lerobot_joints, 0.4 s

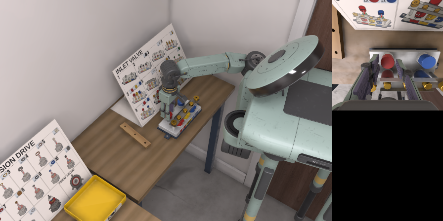R joints 90 101 -76 127 -73 94 -127, 559 -154 838, 0 0 -100, -26 -97 0, 40. Torso joints 550. Base. Camera 175 967 2178, 22 -63 -75, -94 -35 2
{"j1.pos": 90.4, "j2.pos": 101.3, "j3.pos": -75.9, "j4.pos": 127.0, "j5.pos": -72.6, "j6.pos": 94.1, "j7.pos": -126.5, "grip.pos": 33, "t1.pos": 549.7, "forward.pos": 0.0, "left.pos": 0.0, "turn_left.pos": 0.0}

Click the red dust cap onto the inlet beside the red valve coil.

{"j1.pos": 92.3, "j2.pos": 105.4, "j3.pos": -65.9, "j4.pos": 124.4, "j5.pos": -63.5, "j6.pos": 100.1, "j7.pos": -127.6, "grip.pos": 33, "t1.pos": 549.7, "forward.pos": -0.1, "left.pos": -0.2, "turn_left.pos": 0.0}
